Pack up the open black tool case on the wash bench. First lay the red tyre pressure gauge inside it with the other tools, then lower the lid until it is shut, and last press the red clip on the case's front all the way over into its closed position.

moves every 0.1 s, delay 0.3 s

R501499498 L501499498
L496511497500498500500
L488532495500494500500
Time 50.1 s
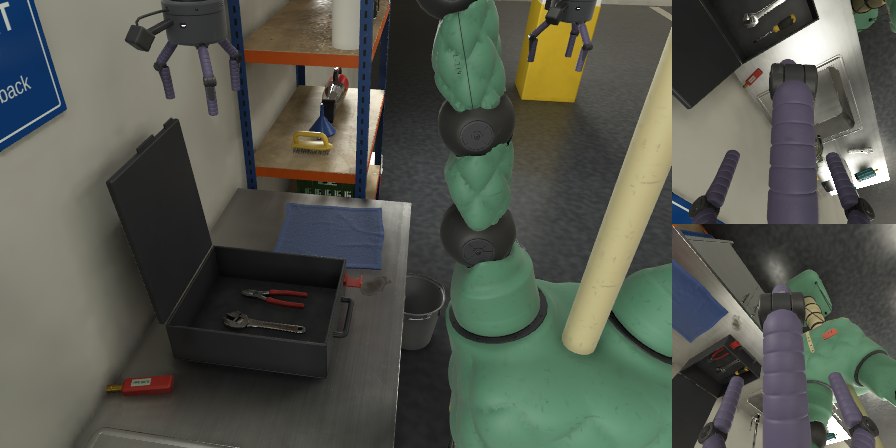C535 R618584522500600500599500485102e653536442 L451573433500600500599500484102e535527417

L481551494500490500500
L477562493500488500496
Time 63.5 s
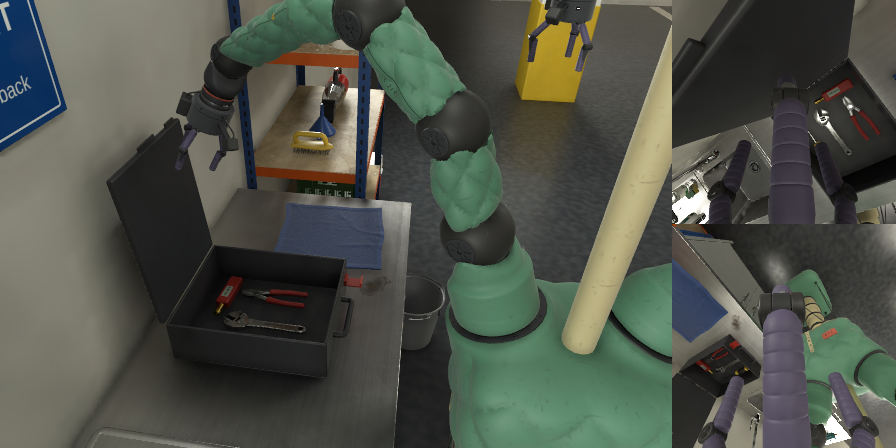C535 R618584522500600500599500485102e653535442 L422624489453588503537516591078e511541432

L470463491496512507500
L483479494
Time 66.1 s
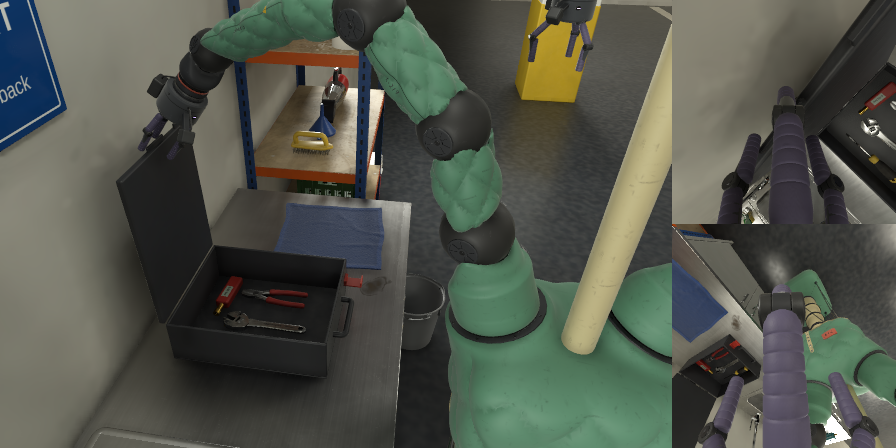C535 R618584522500600500599500485102e653535442 L410615485440580510553530579054e513539429

L561517489501500505500
L560519489501500504497
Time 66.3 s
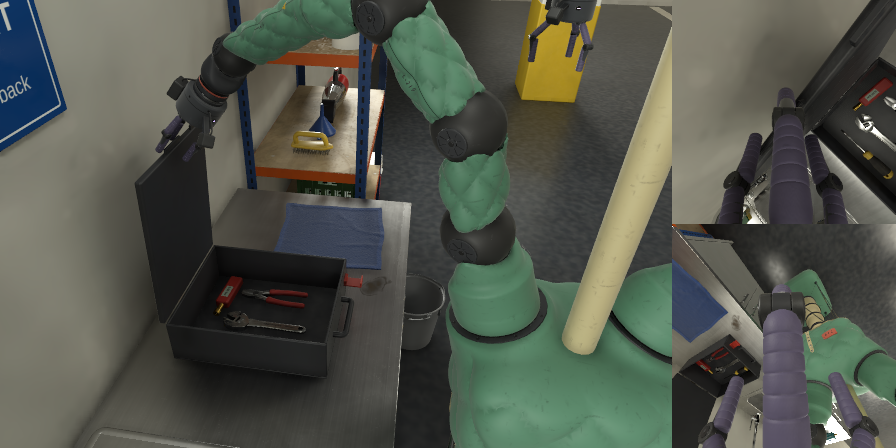C535 R618584522500600500599500485102e653535442 L419616484438578510552531579051e519536424

L559522489501500504500
L558525489501500505500
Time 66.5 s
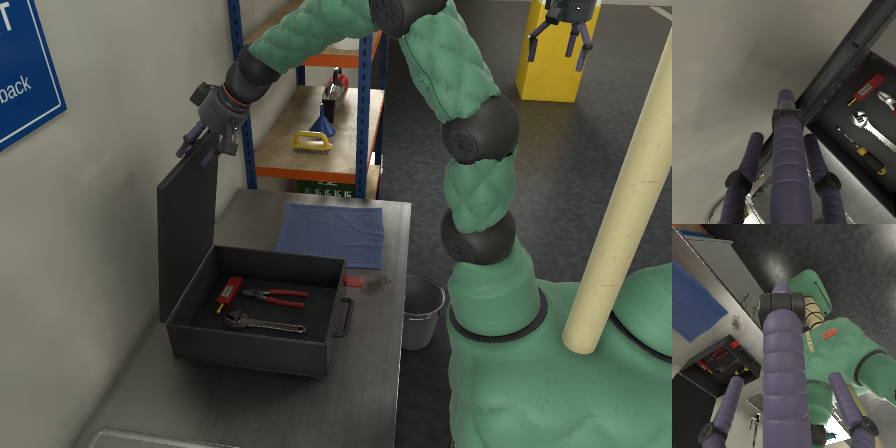C535 R618584522500600500599500485102e653535442 L429619482436576510551533580048e524534420

L556529489501500505500
L554532490501500505500
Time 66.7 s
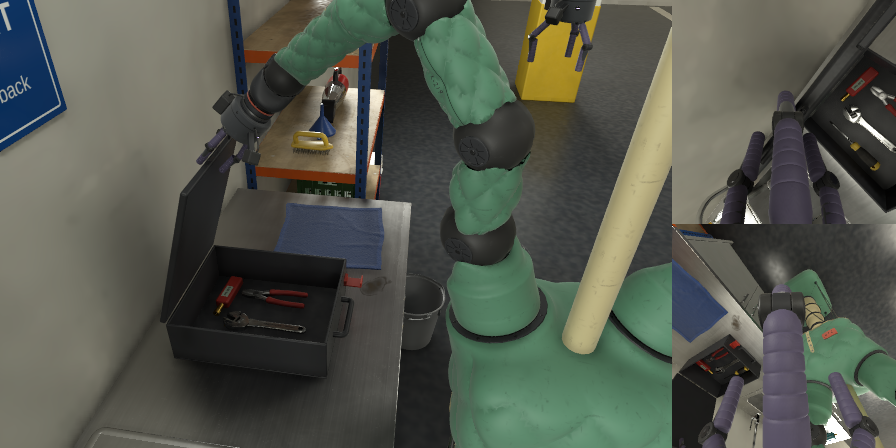C535 R618584522500600500599500485102e653535442 L439622481433574511550534580045e529533416

L551534491501500505500
L549537491501500505500
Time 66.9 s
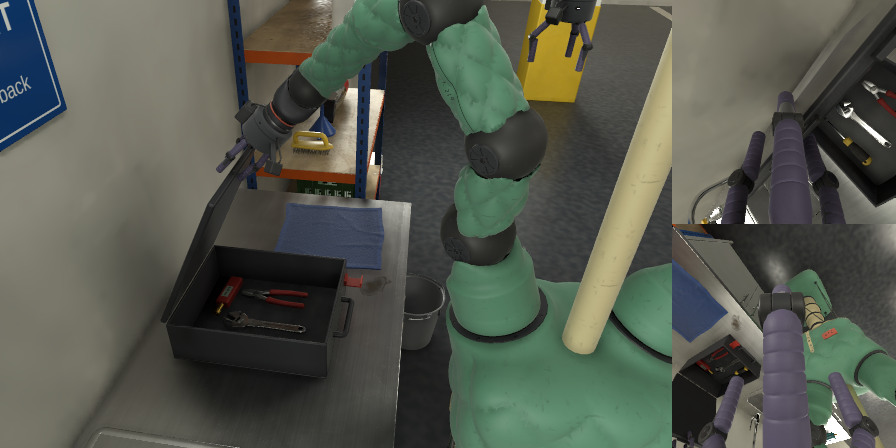C535 R618584522500600500599500485102e653535442 L451627479431571511549535580045e533535410

L547540491501500505500
L545543491501500505500e492517513
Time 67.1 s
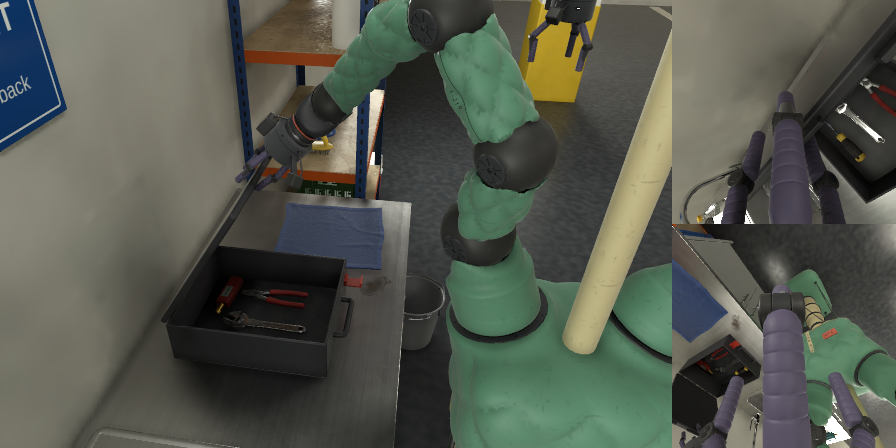C535 R618584522500600500599500485102e653535442 L457631478429570511548536580045e534536409

L543546492501500505500
L540548493501500505500
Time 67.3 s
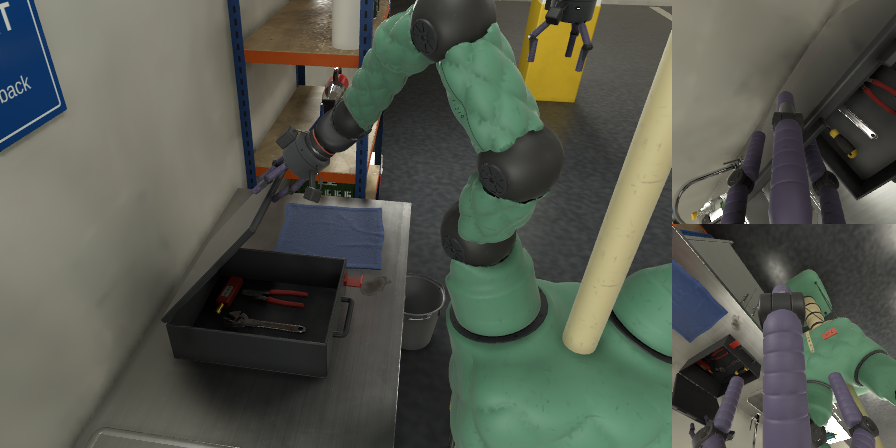C535 R618584522500600500599500485102e652535442 L467639476427567512547537580045e534540408

L538549493502500505500
L536550493501500505500
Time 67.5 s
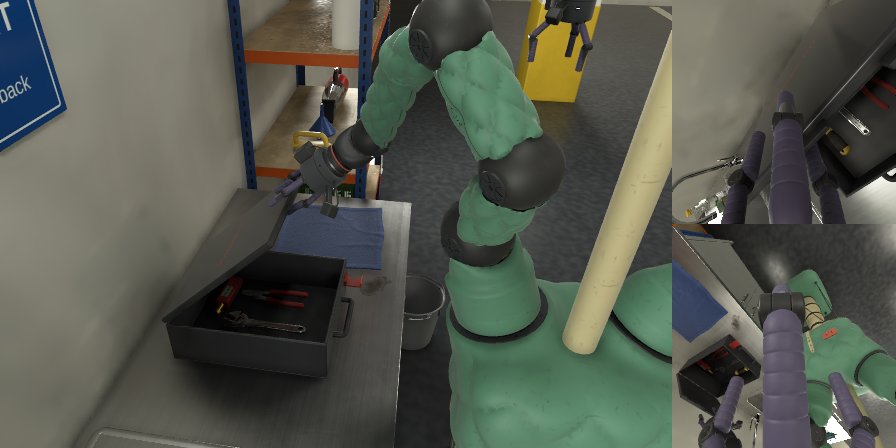C535 R618584522500600500599500485102e652535442 L473644475425565512546538580045e534541409

L535551493501500505500
L534550493501500505500
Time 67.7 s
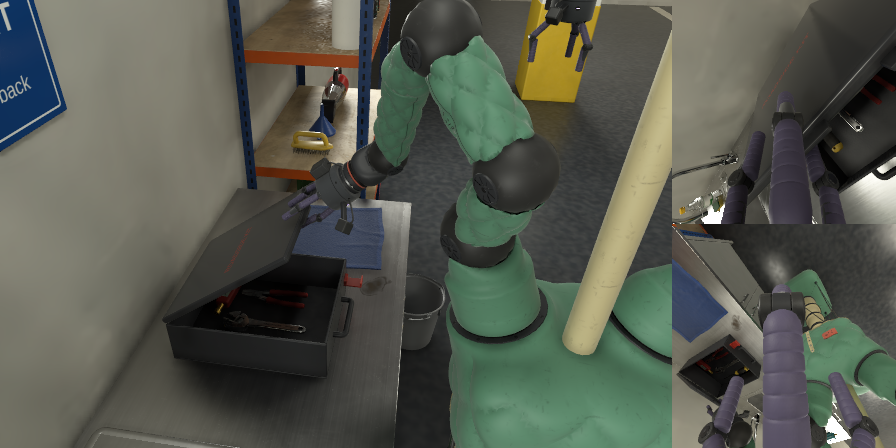C535 R618585522500600500599500485102e652536442 L479652474423563512545539580045e532545414

L532548493501500505500
L528545494501500505500
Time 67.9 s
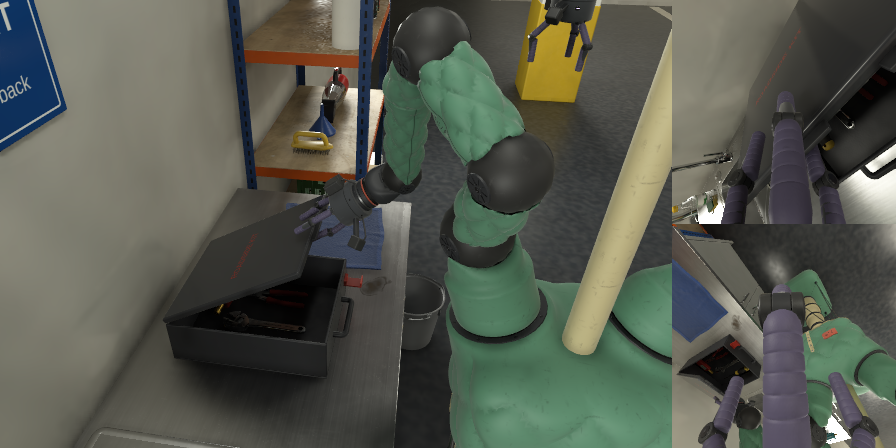C535 R618584522500600500599500485102e652536442 L487663473421560512543540581045e530552423

L523541495501500504500e500540545
L518538495501500503500e497538549
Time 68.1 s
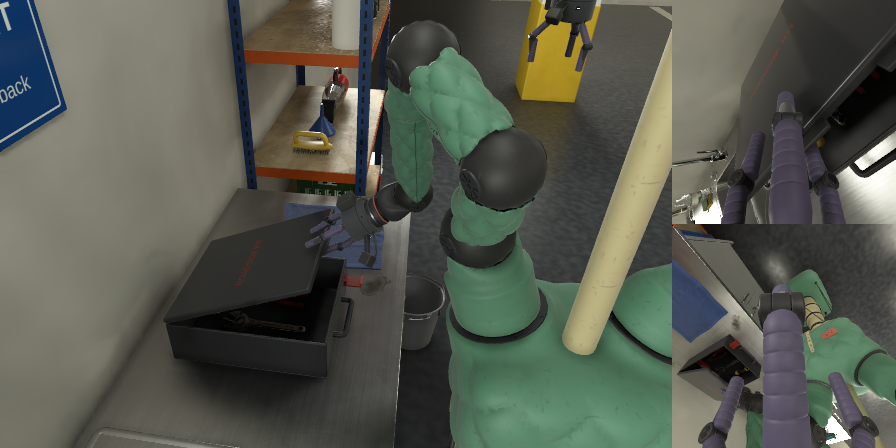C535 R618584522500600500599500485102e652536442 L492671473419558513542541581045e529559431

L513533496501501503500e495534546
L509529497e496533538
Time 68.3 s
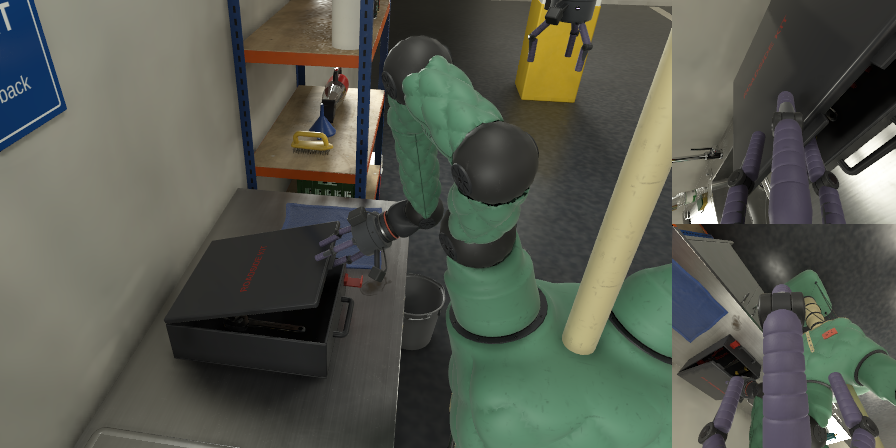C535 R618584522500600500599500485102e652536442 L495677472418556513541542581045e529562434

L505525498501500502500e496529531
L504520498e496525527
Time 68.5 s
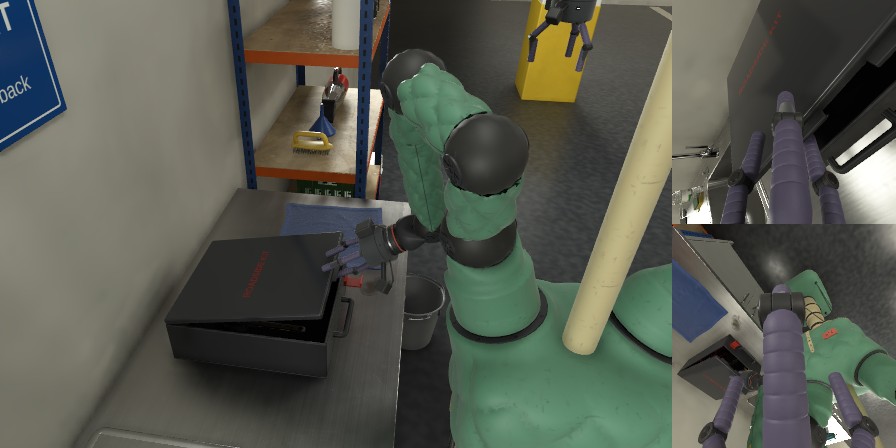C535 R618584522500600500599500485102e653536442 L498684471417554513540542581045e529569442

L503517498500500501500
L502515498500500501500
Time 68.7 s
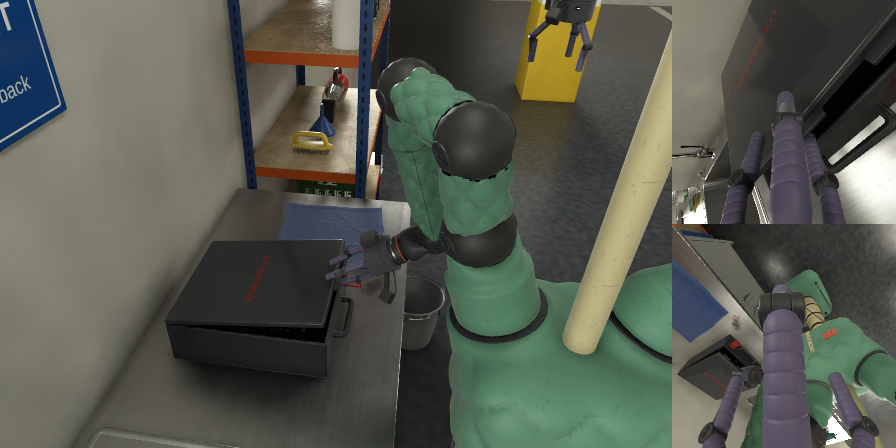C535 R618585522500600500599500485102e653535442 L500689471416553513540543581045e528574449

L502513499
L501512499500500501500e498517513
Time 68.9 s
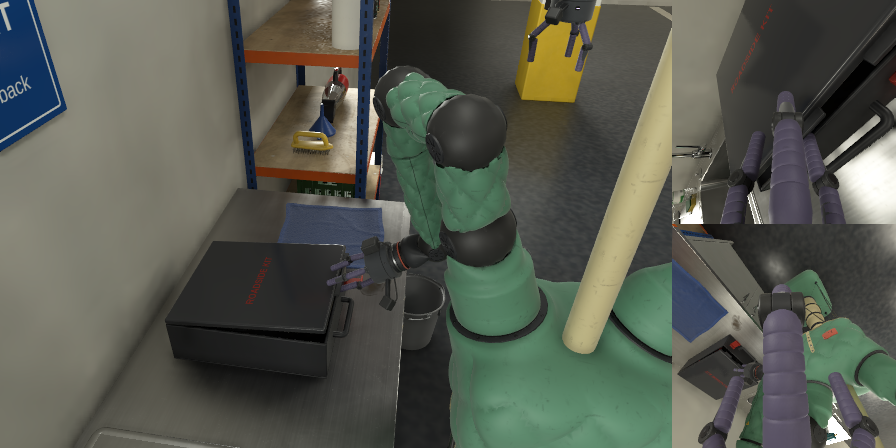C535 R618584522500600500599500485102e653535442 L501693471415552513539542582045e528578453

L501511499e497516515
L501511499500500501500e497516515
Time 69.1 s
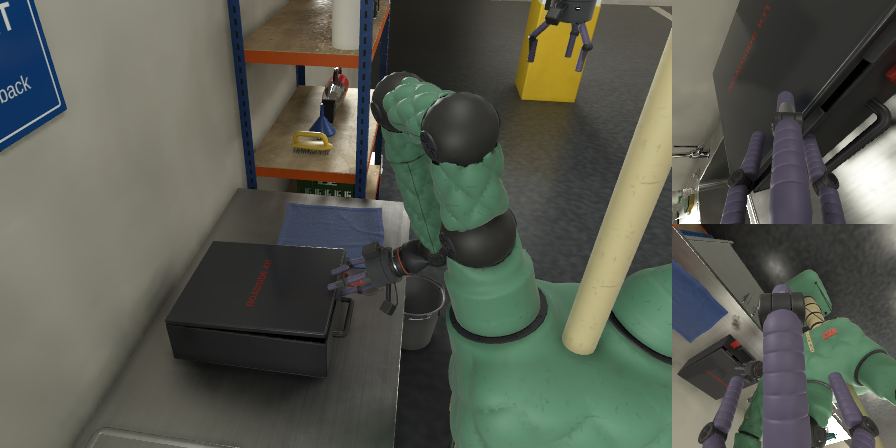C535 R618585522500600500599500485102e652536442 L501697471415551513539543582045e527583457

Le499512509
L501504498
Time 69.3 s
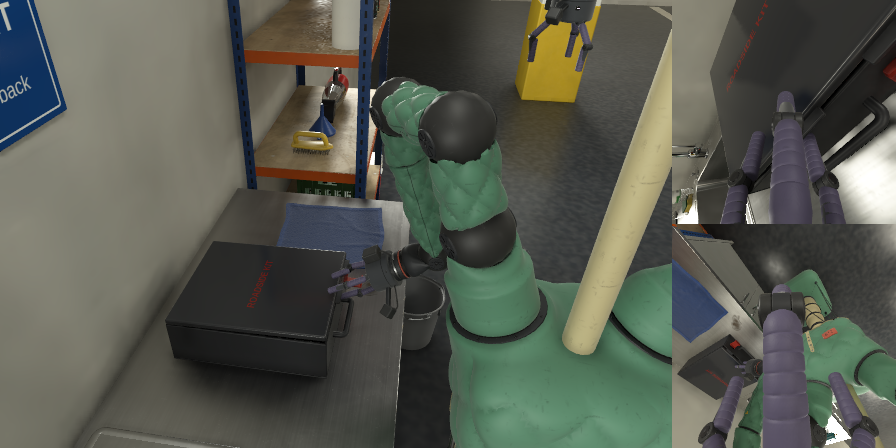C535 R618584522500600500599500485102e652536442 L501699471415551513538543582045e527584457

hold
hold
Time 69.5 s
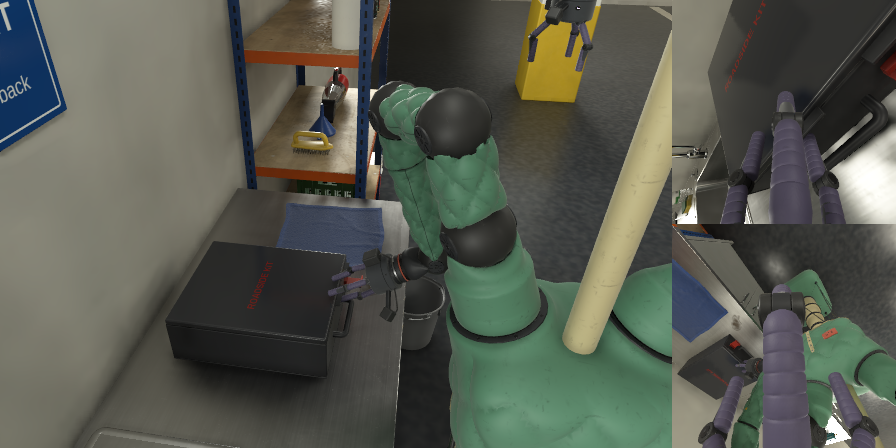C535 R618584522500600500599500485102e653535442 L501700471415550514538543582045e526587460

hold
hold
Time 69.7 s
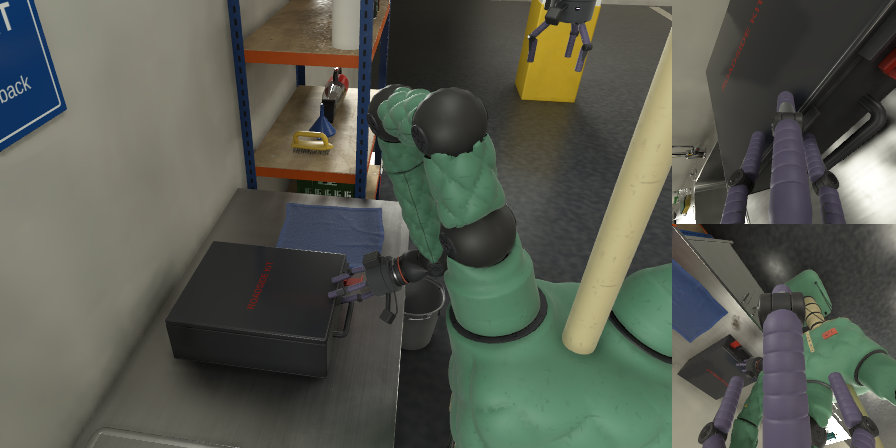C535 R618585522500600500599500485102e653536442 L501702471414550513538543582045e526588461

L516499497
L531501497500500500507
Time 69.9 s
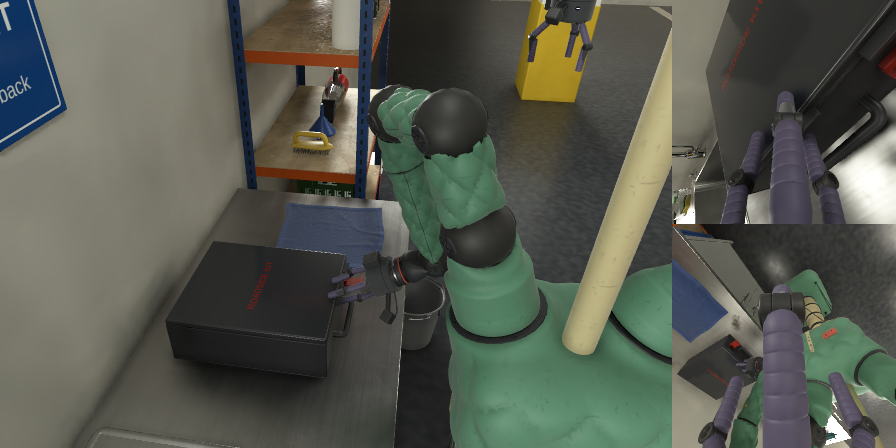C535 R618584522500600500599500485102e652536442 L501702471414550513538543582045e526588461

L541506505
L539511517500500500517
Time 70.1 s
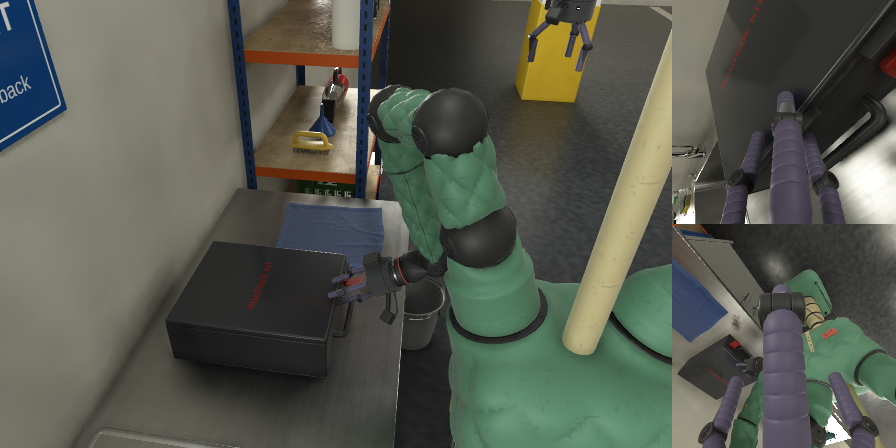C535 R618584522500600500599500485102e652536442 L501702471414550513538543582045e526588461

L528517529
L518520538500500500508
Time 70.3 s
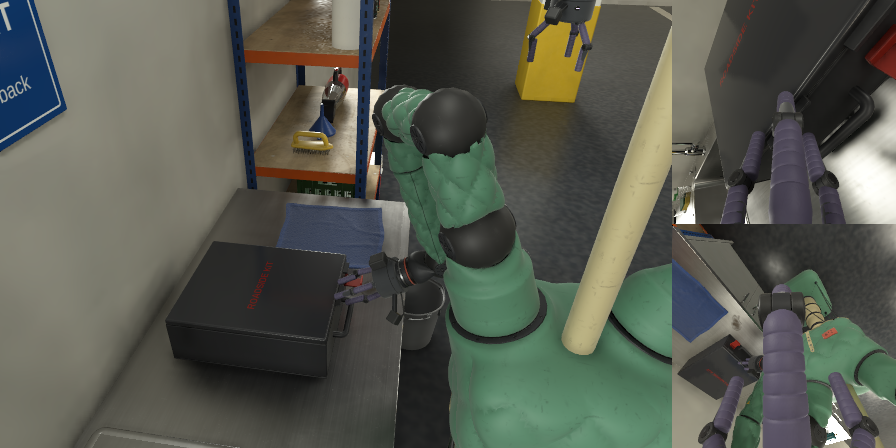C535 R617584522500600500599500485102e652536442 L506702471415550513538543582045e529589462

L510519542
L507516541
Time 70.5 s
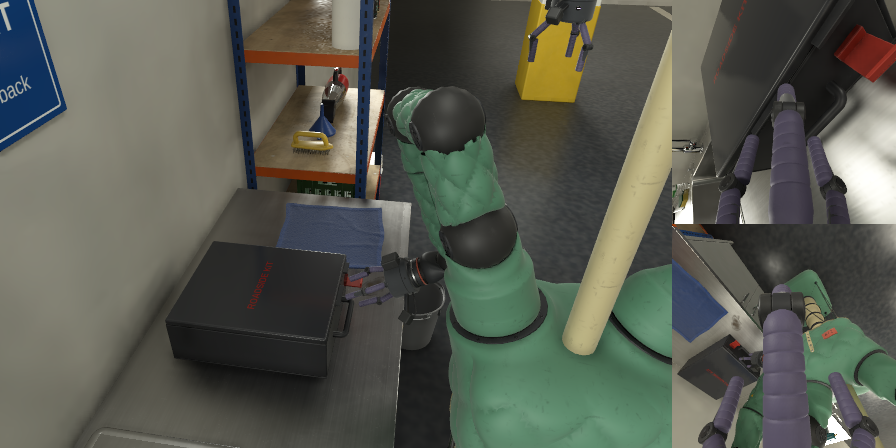C535 R618584522500600500599500485102e652536442 L513704474414550513538543582062e535591465

L505509538
L502504534
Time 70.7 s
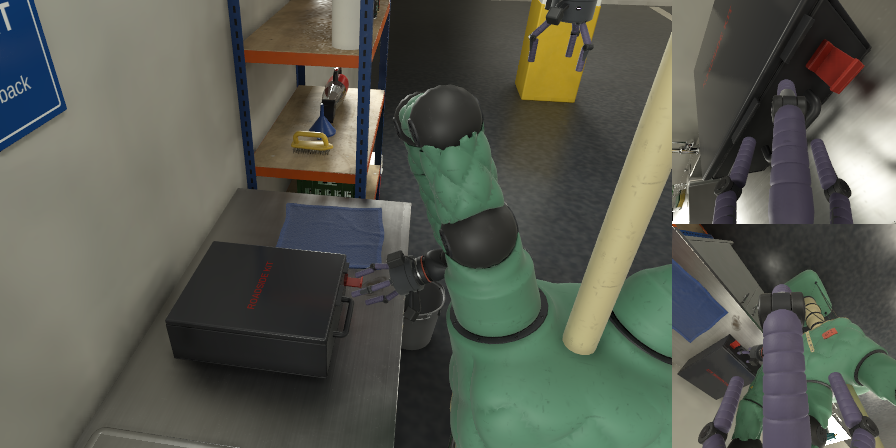C535 R618585522500600500599500485102e652536442 L516709482414550513538544582067e539596470

L491499525
L482497516
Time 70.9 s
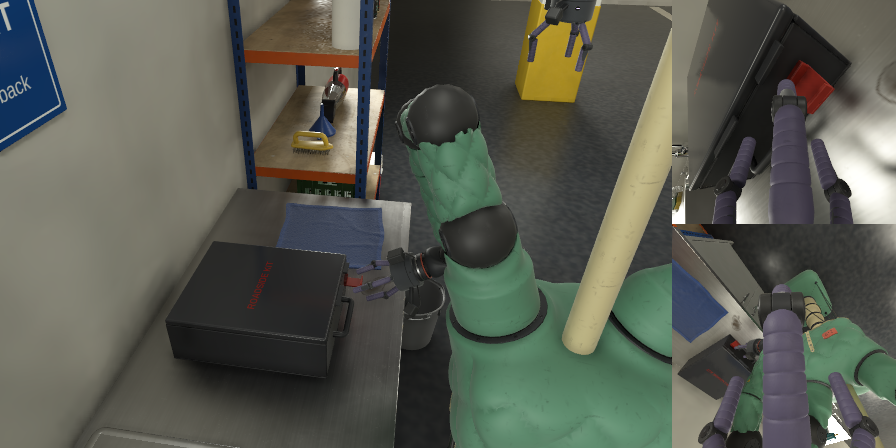C535 R618584522500600500599500485102e653536442 L516711487414550513538544582067e540597472

L481497506
L489496502
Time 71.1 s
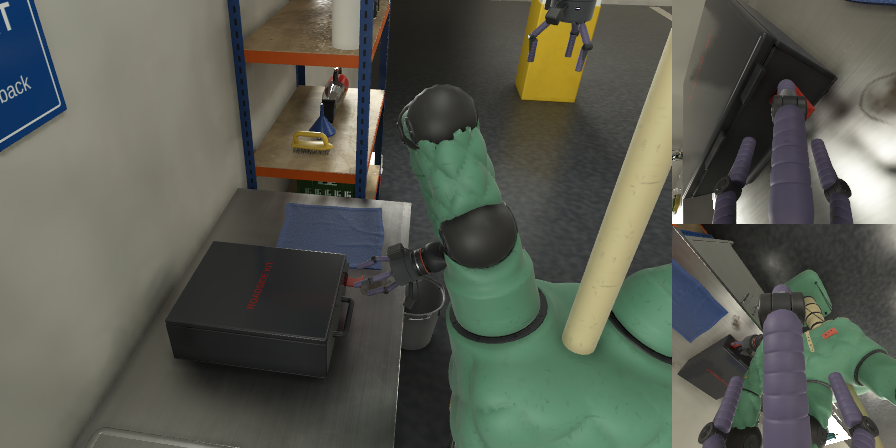C535 R618584522500600500599500485102e653536442 L516712493414550513538544582067e541599474

L497492499
L503485499
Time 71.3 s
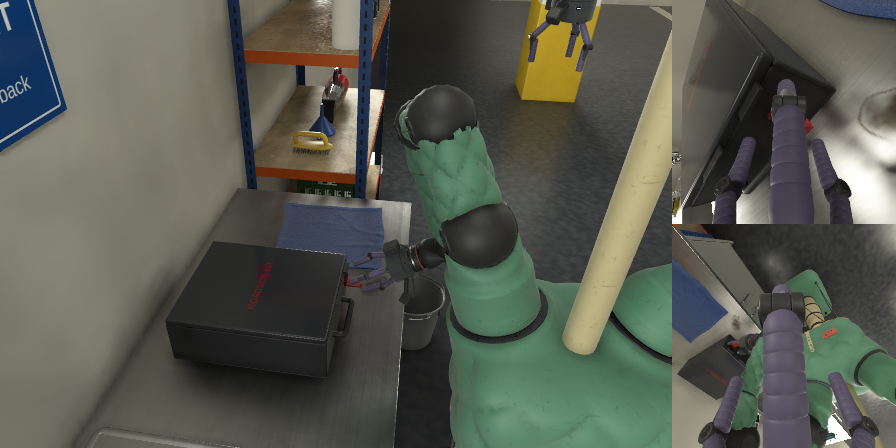C535 R618584522500600500599500485102e653536442 L513711495414550513538544582067e540599474

L503480499
L502478499
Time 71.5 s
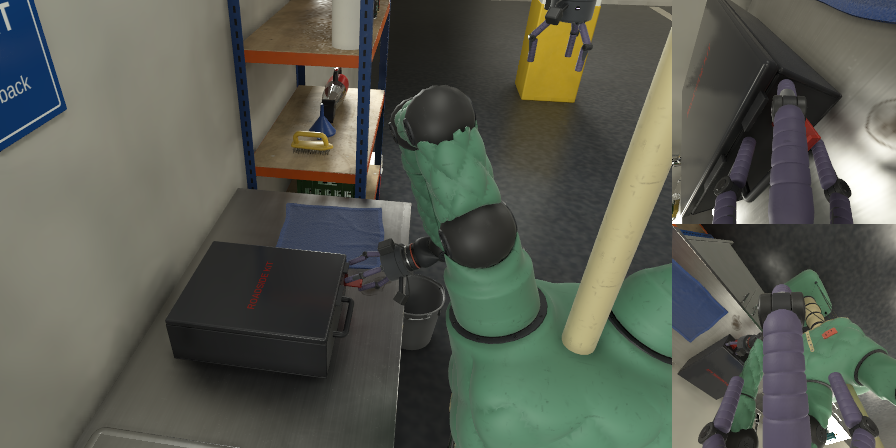C535 R618584522500600500599500485102e653536442 L511711496414550513538543582067e538598473

L499481499500500496500
L496485499499500490500
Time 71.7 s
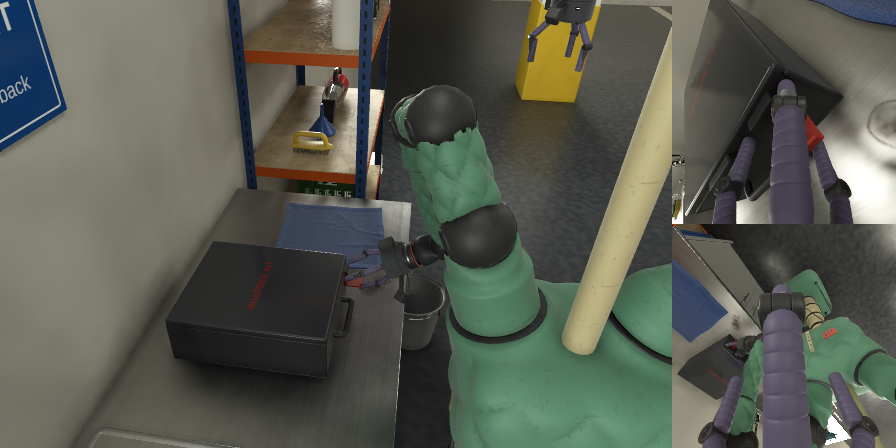C535 R618584522500600500599500485102e653536442 L512709496415550513538544582068e538597473

L494489500498500484500
L493492500497500480500
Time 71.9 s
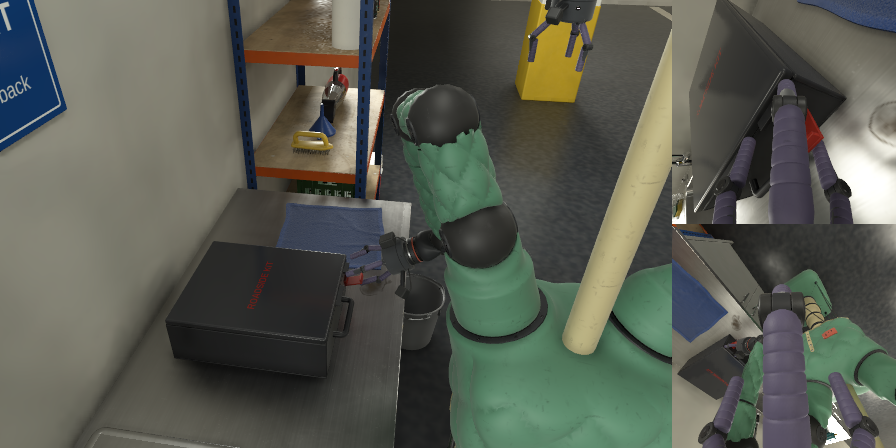C535 R618584522500600500599500485102e653536442 L512706496415550513538543582068e538594472

L492494500496500479500
L492495500496500478500
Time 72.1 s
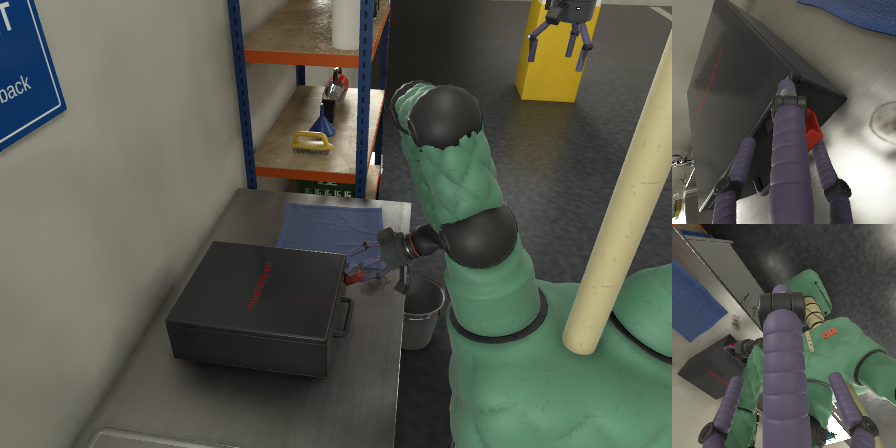C535 R618584522500600500599500485102e652536442 L511704496418555513541542581068e537590470

L491495500496500478500
L491495501497500477500
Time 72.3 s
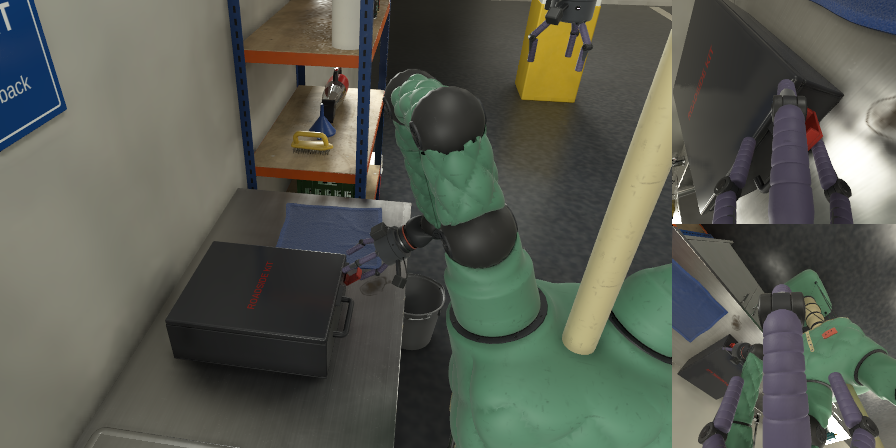C535 R618584522500600500599500485102e653536442 L510703496425565512546538580067e533583467

L490496501497500477500
L490496501497500477500
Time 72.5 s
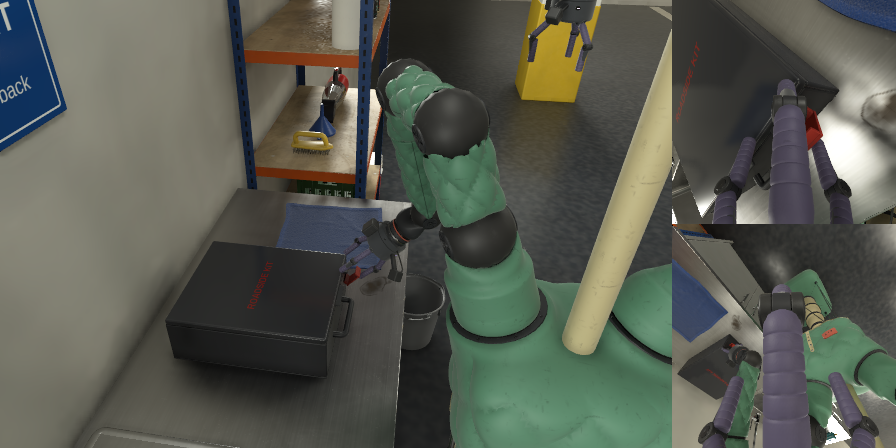C535 R618584522500600500599500485102e653536442 L509702496433574510550534580068e530578463

L490497500496500477500
L491499501497500478500
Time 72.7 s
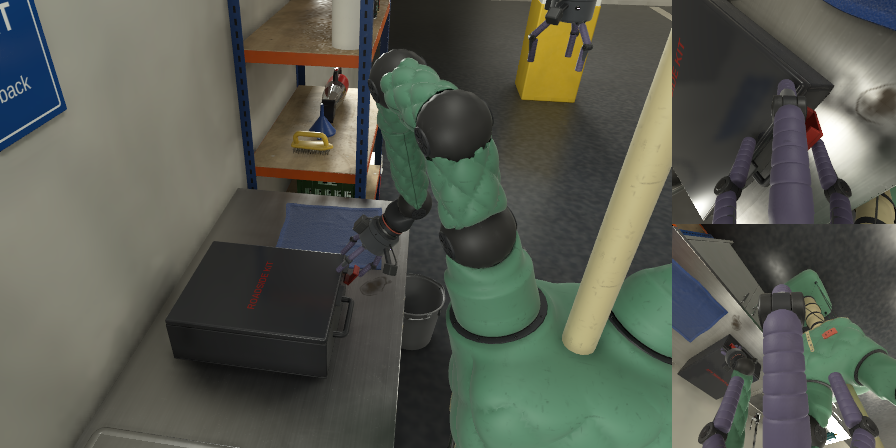C535 R618584522500600500599500485102e653536442 L507702496444582509554529579068e526573460

L493501501497500482500
L495504501498500487500
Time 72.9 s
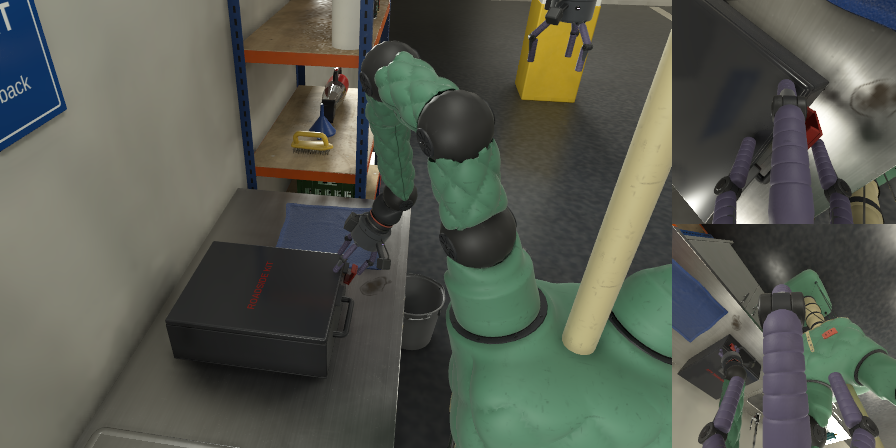C535 R618584522500600500599500485102e653536442 L505701497455589507558523578068e522569457

L497503500499500492500
L498504499500500496490
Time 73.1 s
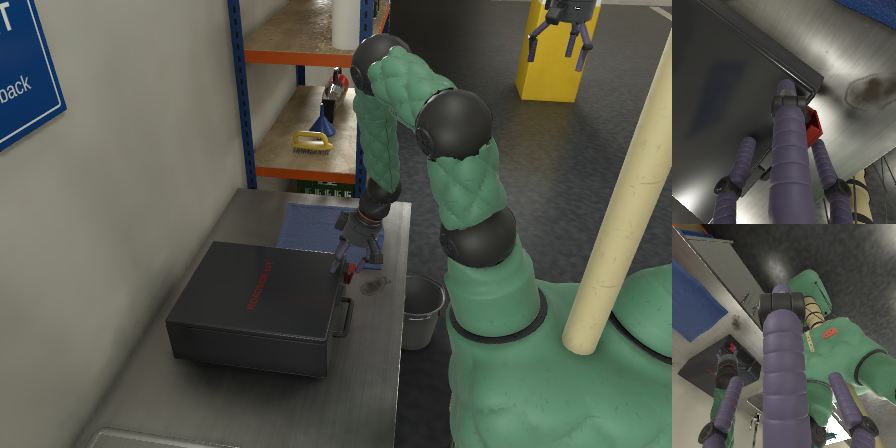C535 R618584522500600500599500485102e653536442 L504701497469595505561516578068e516565456

L499504499500500498475
hold
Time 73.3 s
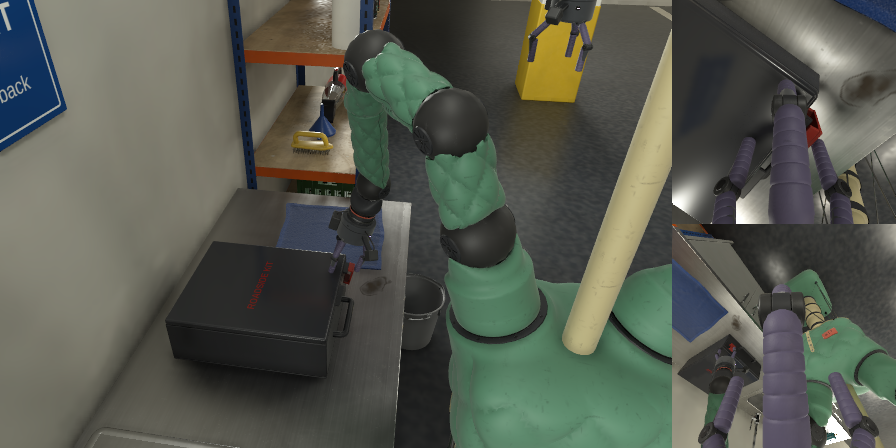C535 R618584522500600500599500485102e653536442 L503701497473596504561514578068e515564456

hold
hold
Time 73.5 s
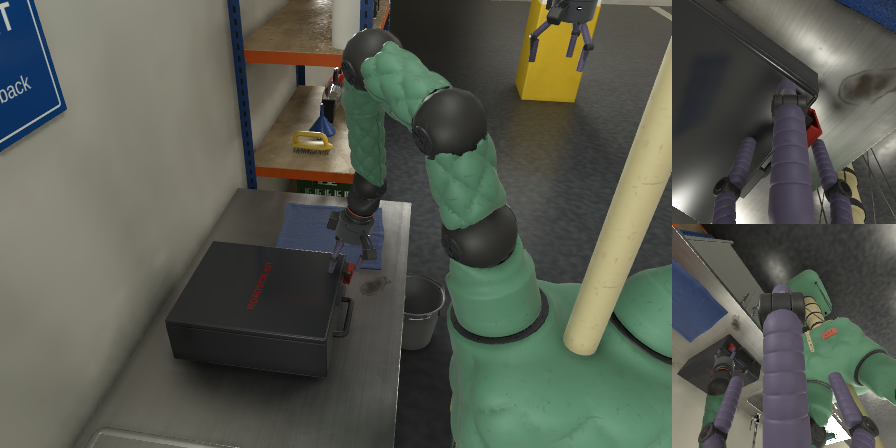C535 R618584522500600500599500485102e652536442 L503701497475597504561512578068e514564456

hold
hold
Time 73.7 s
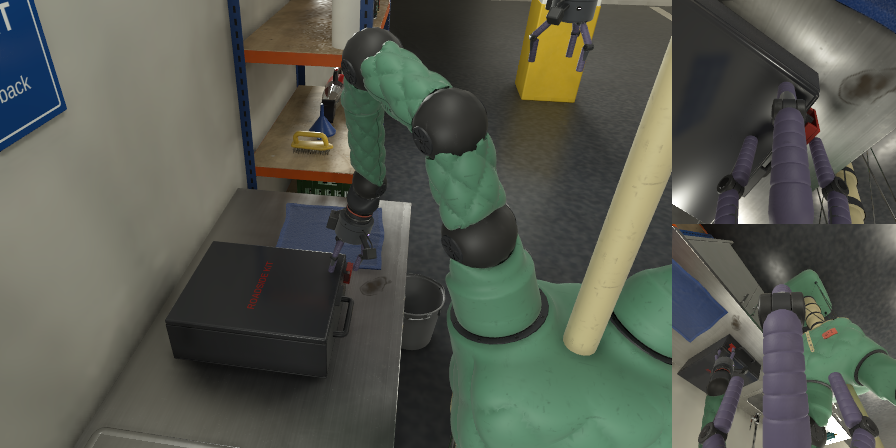C535 R618584522500600500599500485102e652536442 L503701497475597504561513578058e514564456

hold
L500508498500500499506
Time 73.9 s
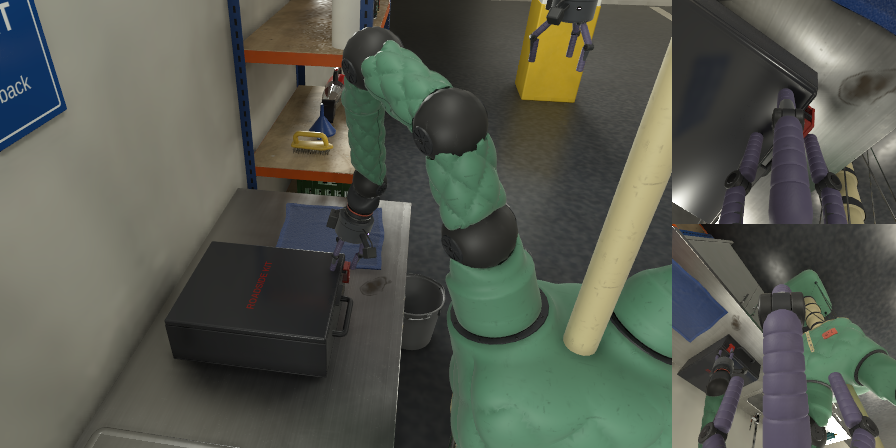C535 R618584522500600500599500485102e652536442 L503700497475597504561513578050e514563456

hold
hold
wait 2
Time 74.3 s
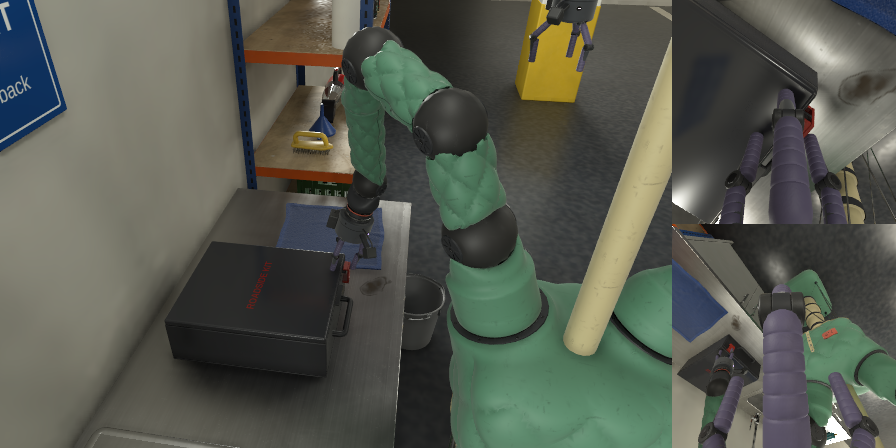C535 R618584522500600500599500485102e652536442 L503700497475597504561513578049e514563456

hold
L502500498500500499515
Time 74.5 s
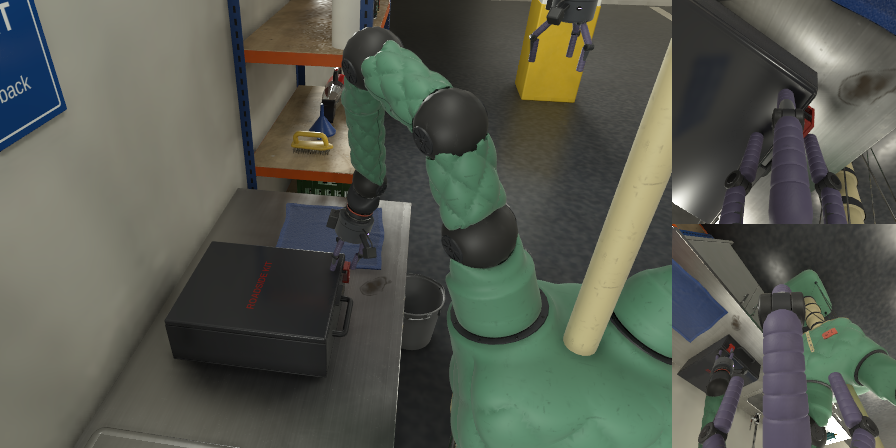C535 R618584522500600500599500485102e652536442 L503701497475597504561512578053e514563456

L504488498
L508472497500500500518e505478492
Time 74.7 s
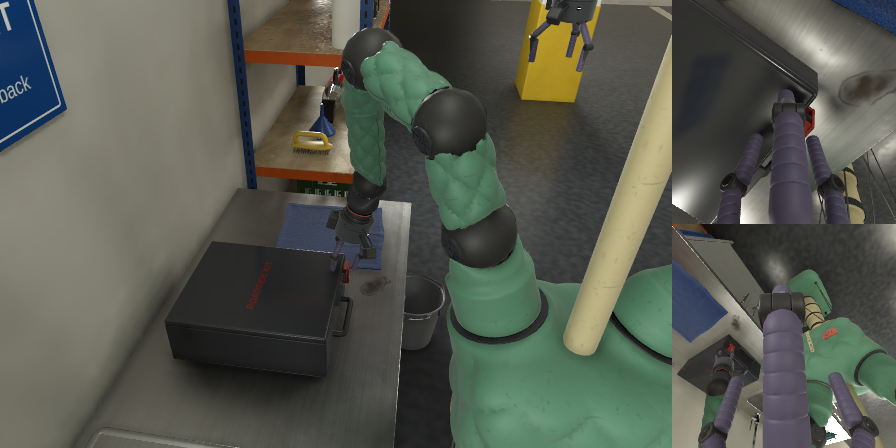C535 R618584522500600500599500485102e652536442 L503701498475597504561513578056e514564456

L512455497
L517447495500500500514
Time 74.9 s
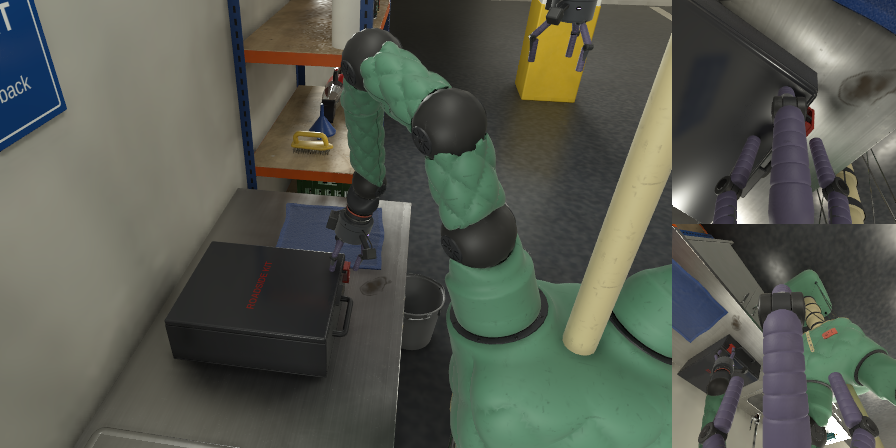C535 R618585522500600500599500485102e652536442 L503701497476597504561512578070e514564456

L519443495
L520442495500500500511
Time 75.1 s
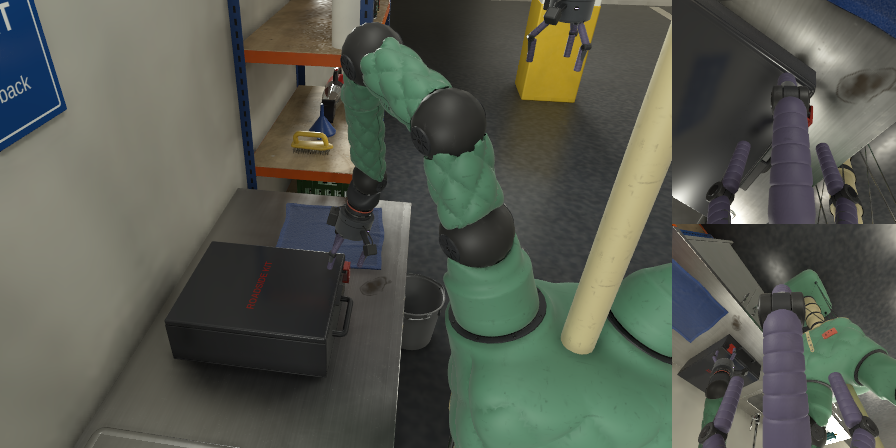C535 R617585522500600500599500485102e652536442 L504697498476597504561512578084e514561455

L520442496
L516452497
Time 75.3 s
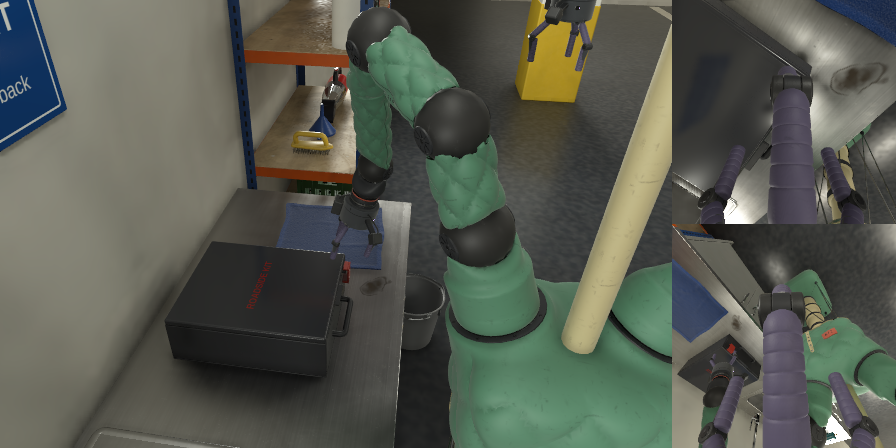C535 R618584522500600500599500485102e653535442 L506688497475597504561512578094e516555452

L511469497
hold
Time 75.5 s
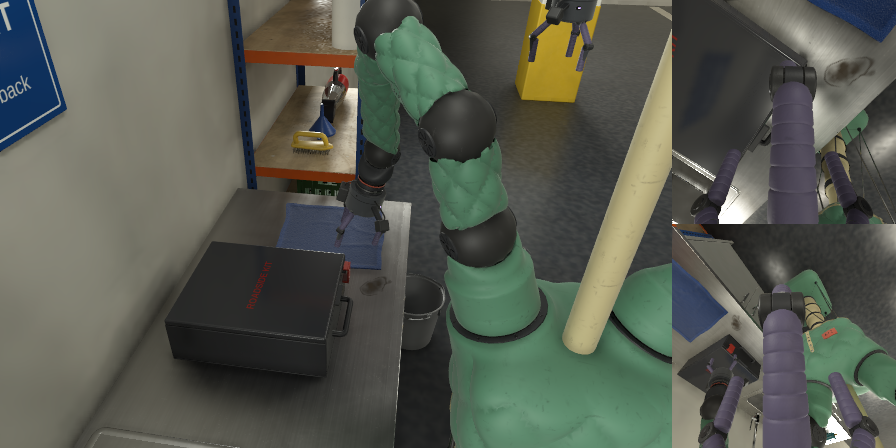C535 R618584522500600500599500485102e653535442 L510679496475597505561512578102e519548446

hold
hold
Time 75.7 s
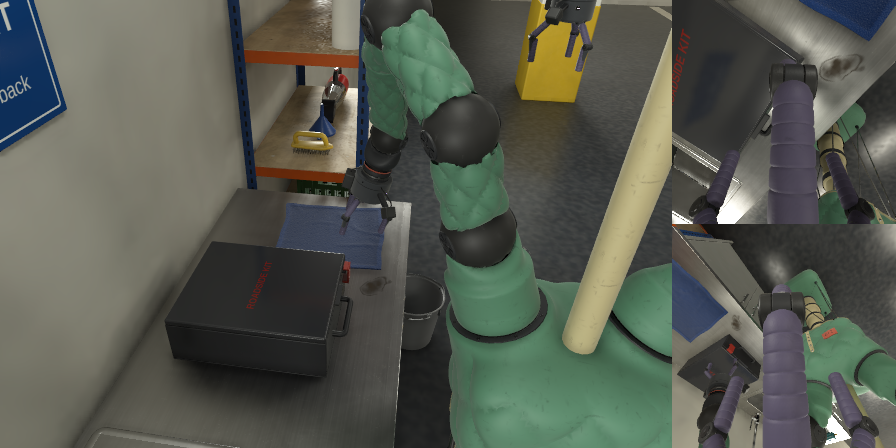C535 R618584522500600500599500485102e653535442 L512671496475597505561512578102e521543440

hold
hold
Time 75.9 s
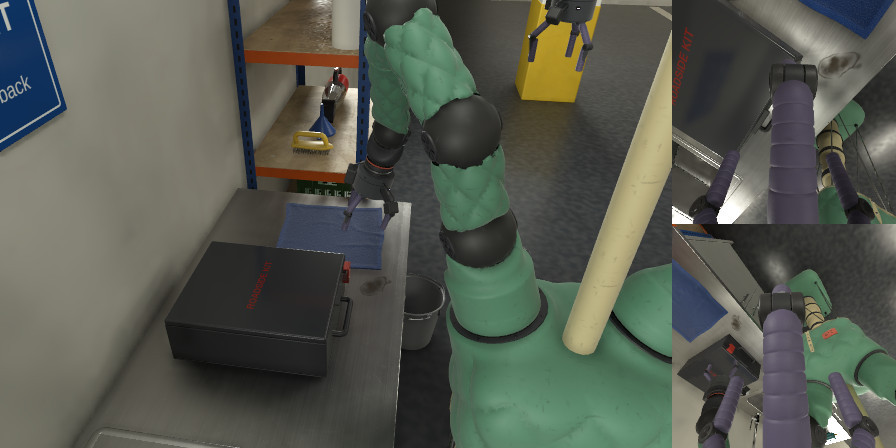C535 R618584522500600500599500485102e653535442 L513669496475597504561512578102e522542438

hold
hold
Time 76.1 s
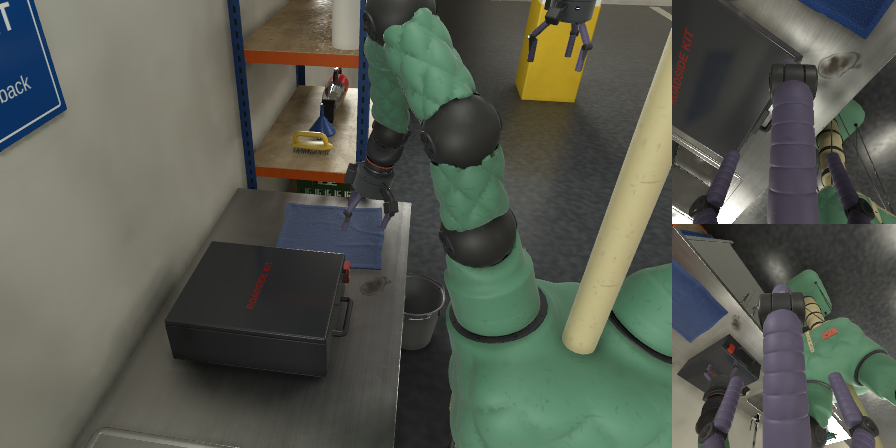C535 R618584522500600500599500485102e652535442 L513669496475597504561512578102e522542438

hold
hold
hold
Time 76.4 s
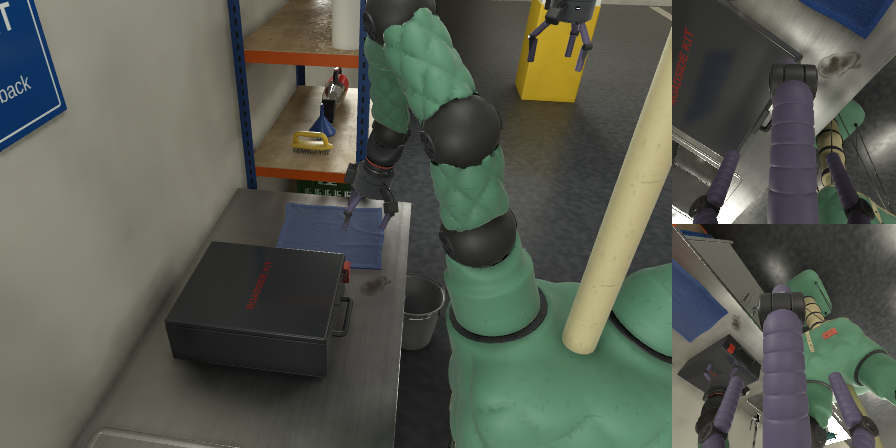C535 R618584522500600500599500485102e653535442 L513669496475597504561512578102e522542438

hold
hold
